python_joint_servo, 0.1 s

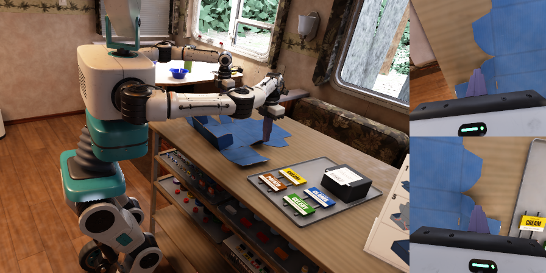R joints 91 16 -88 51 85 -88 34, 638 -155 65, 11 -1 -99, 2 -100 1, 0. L joints 93 24 -92 57 88 -86 35, 629 200 65, 11 1 -99, 3 -100 -1, 0. Torso joints 318. Base. Camera -179 -1020 628, 45 77 -45, 88 -46 11
right.servo_j([1.588, 0.278, -1.530, 0.886, 1.483, -1.533, 0.586])
right.gripper.move(0.000)
left.servo_j([1.618, 0.411, -1.598, 0.997, 1.544, -1.507, 0.615])
left.gripper.move(0.000)
torso.move(0.318)
base.move(0.000, 0.000, 0.000)

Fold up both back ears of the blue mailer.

right.servo_j([1.578, 0.323, -1.509, 0.907, 1.496, -1.528, 0.564])
left.servo_j([1.609, 0.458, -1.580, 1.021, 1.554, -1.498, 0.584])
